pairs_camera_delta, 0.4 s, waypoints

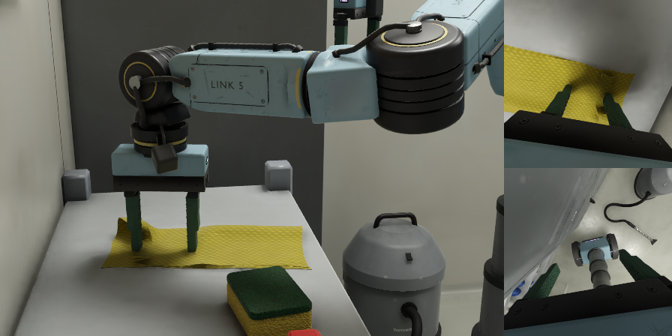R 205 -221 1325, 1 96 29, 61 -24 76, 110. L -111 92 858, 0 96 29, -100 -1 4, 59. Camera 1314, -1 -96 -29

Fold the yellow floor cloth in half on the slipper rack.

L: position x=+3 y=+4 z=+1 rotation rx=+0.0 ry=+0.1 rz=-0.5 grip=+16
